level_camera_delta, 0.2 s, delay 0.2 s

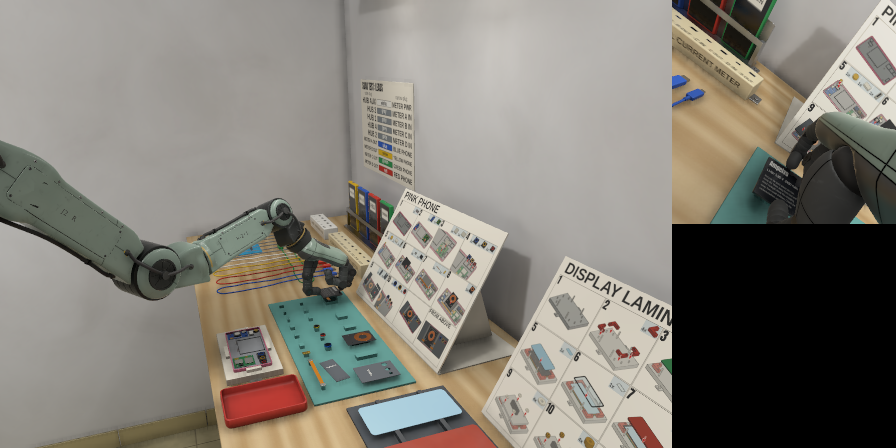R -45 574 1274, 2 100 1, 96 -3 29, 26, tips 22 25 129, 22 87 131, 8 52 79, -13 49 72. Camera 603, -2 29 96, 100 5 0

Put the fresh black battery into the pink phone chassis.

R495493493500500500485t500504499i501496499m500501498r499502497
